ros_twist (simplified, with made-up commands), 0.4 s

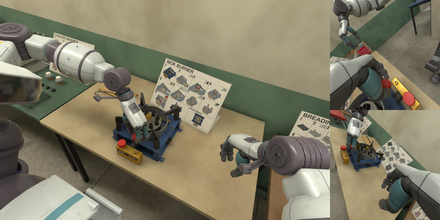R 504 -429 242, -1 -1 -100, 82 58 -1, 36, tips 21 30 153, 34 86 154, 9 87 154. L 503 -40 153, 1 1 -100, 26 97 1, 28, tips 22 -33 153, 34 -81 155, 9 -82 154. Base. Camera 102 -351 768, 67 30 -68, 46 -88 6

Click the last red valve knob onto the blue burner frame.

right_twist: {linear: {x: 0.000, y: 0.000, z: 0.000}, angular: {x: 0.00, y: 0.00, z: 0.00}}
right_gripper: {position: 0.036}
right_thumb: {thumb_x: 0.000, thumb_y: 0.000, thumb_z: 0.000}
right_index: {index_x: 0.000, index_y: 0.000, index_z: 0.000}
right_middle: {middle_x: 0.000, middle_y: 0.000, middle_z: 0.000}
left_twist: {linear: {x: -0.040, y: -0.041, z: -0.064}, angular: {x: -0.01, y: 0.01, z: -0.16}}
left_gripper: {position: 0.013}
left_thumb: {thumb_x: 0.000, thumb_y: 0.000, thumb_z: 0.000}
left_index: {index_x: 0.000, index_y: 0.000, index_z: 0.000}
left_middle: {middle_x: 0.000, middle_y: 0.000, middle_z: 0.000}
cmd_vel: {linear: {x: 0.000, y: 0.000}, angular: {z: 0.000}}
